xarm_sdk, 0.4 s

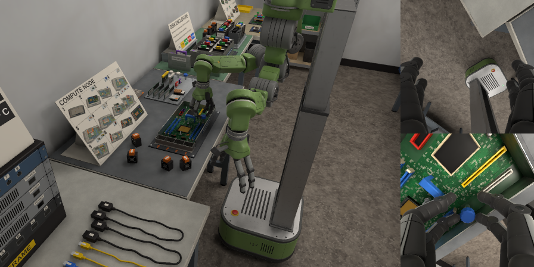R 377 114 57, -1 -2 -100, -64 -76 2, 31, tips 18 -24 146, 18 23 146, -18 20 145, -18 -20 145. L 115 607 179, 0 0 -100, 81 -58 0, 126, tips 18 74 147, 18 -74 147, -18 -74 147, -18 74 147. Base. Camera -8 1360 863, 24 -78 -58, -94 -33 4
right.set_servo_cartesian([377.3, 114.0, 57.1, 179.0, -0.4, -40.1])
right.set_gripper_position(207)
right.move_thumb(18.3, -23.5, 146.5)
right.move_index(18.4, 23.1, 146.4)
right.move_middle(-18.4, 20.2, 144.9)
right.move_ring(-18.4, -20.2, 145.0)
left.set_servo_cartesian([114.5, 607.2, 179.3, 179.8, 0.0, 54.4])
left.set_gripper_position(850)
left.move_thumb(18.4, 74.0, 146.6)
left.move_index(18.4, -74.1, 146.5)
left.move_middle(-18.4, -74.1, 146.5)
left.move_ring(-18.4, 74.1, 146.5)
base.move(0.0, 0.0, 0.0)

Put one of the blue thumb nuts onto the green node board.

right.set_servo_cartesian([367.9, 121.1, 59.5, 178.8, 1.0, -40.1])
right.set_gripper_position(209)
right.move_thumb(18.3, -23.2, 147.3)
right.move_index(18.4, 23.3, 147.1)
right.move_middle(-18.4, 23.3, 146.4)
right.move_ring(-18.4, -23.2, 146.0)
left.set_servo_cartesian([114.8, 607.3, 179.1, 179.8, 0.1, 54.4])
base.move(0.0, -0.1, 0.0)
